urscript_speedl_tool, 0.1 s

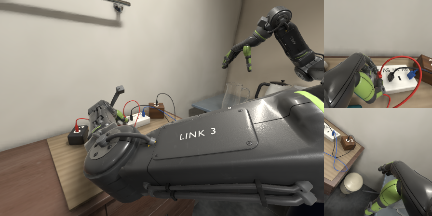R 352 65 707, 0 100 0, -67 0 74, 96, tips 15 -12 123, 21 106 124, 4 106 125, -13 107 122, -28 104 102. L -160 321 621, 50 67 55, 74 -1 -67, 5, tips 19 -32 107, 18 -60 108, 6 -45 62, -10 -43 56, -22 -42 51. Base. Camera 378, 2 38 93, 100 -5 0

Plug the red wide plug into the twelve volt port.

speedl(in_tool([0.000, 0.000, 0.000, 0.00, 0.00, 0.00]), a=5) # right
rq_move(0) # right
set_thumb([0.000, 0.000, 0.000]) # right
set_index([0.000, 0.000, 0.000]) # right
set_middle([0.000, 0.000, 0.000]) # right
set_ring([0.000, 0.000, 0.000]) # right
set_little([0.000, 0.000, 0.000]) # right
speedl(in_tool([-0.008, 0.001, 0.004, -0.23, -0.03, 0.13]), a=5) # left
rq_move(255) # left
set_thumb([0.000, 0.000, 0.000]) # left
set_index([0.000, 0.000, 0.000]) # left
set_middle([0.000, 0.000, 0.000]) # left
set_ring([0.000, 0.000, 0.000]) # left
set_little([0.000, 0.000, 0.000]) # left
set_base([0.000, 0.000, 0.00])
